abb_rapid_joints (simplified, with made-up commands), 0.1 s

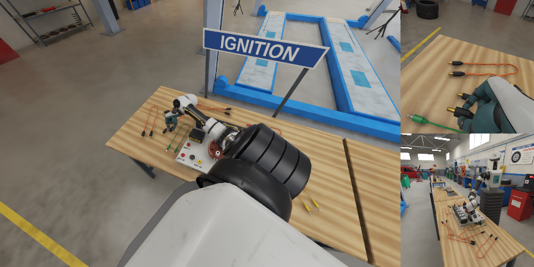R joints 15 32 82 59 -71 -9, 482 -346 74, -15 38 -91, 98 18 -9, 3, tips 15 33 124, 16 59 125, 7 44 64, -10 41 57, -22 41 52. Torso joints 445. Base. Head -52 55. Camera 36 -62 736, 35 -45 -82, -79 -61 0
MoveAbsJ [14.5,31.8,81.9,59.0,-70.7,-8.6], v10, fine, tool0;
g_MoveTo 3.5;
Set_thumb [15.2,33.4,124.1];
Set_index [16.2,59.4,125.3];
Set_middle [6.9,44.4,63.8];
Set_ring [-9.9,41.4,57.1];
Set_little [-21.6,40.8,51.8];
Set_torso [444.6];
Set_base [0.0,0.0,0.0];
Set_head [-52.3,55.1];

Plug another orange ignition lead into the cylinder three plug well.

MoveAbsJ [9.9,34.1,97.2,44.1,-78.7,8.8], v800, fine, tool0;
g_MoveTo 0.0;
Set_thumb [19.2,57.4,115.1];
Set_index [20.2,35.4,115.3];
Set_middle [6.8,45.4,62.5];
Set_ring [-9.9,42.0,56.1];
Set_little [-21.5,41.5,51.2];
Set_base [-0.2,0.0,0.0];
